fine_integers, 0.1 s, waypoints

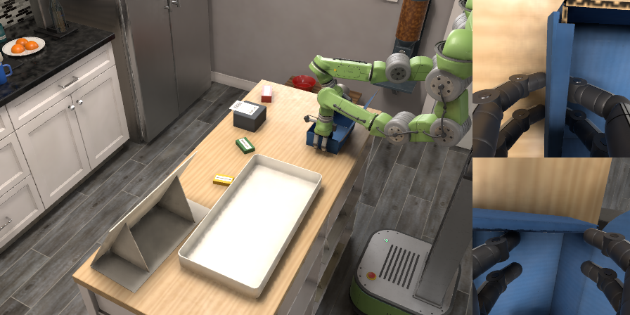R 476 -84 955, -44 -13 -89, -88 -16 45, 60, tips 18 -37 147, 18 39 147, -18 39 146, -18 -39 146. L 483 98 896, 0 -7 -100, 1 -100 7, 4, tips 18 9 146, 18 -11 146, -18 -11 146, -18 8 146. Base. Camera 20 1624 2133, 39 -66 -64, -87 -50 -1
47564,-8391,95464,21074,-17295,-3660,5985,1819,-3686,14656,1842,3899,14679,-1842,3876,14646,-1842,-3933,14638,48319,9788,89631,30716,106,14,382,1842,894,14606,1842,-1087,14625,-1842,-1142,14592,-1842,846,14581,0,0,0

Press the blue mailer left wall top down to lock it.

47618,-8714,95127,20657,-17674,-3431,5769,1910,-3551,14649,1842,3926,14697,-1842,3915,14711,-1842,-3939,14665,48266,9851,89229,30777,144,-46,0,1851,-353,13997,1842,982,13620,-1842,800,13670,-1842,-1054,13643,7,2,2
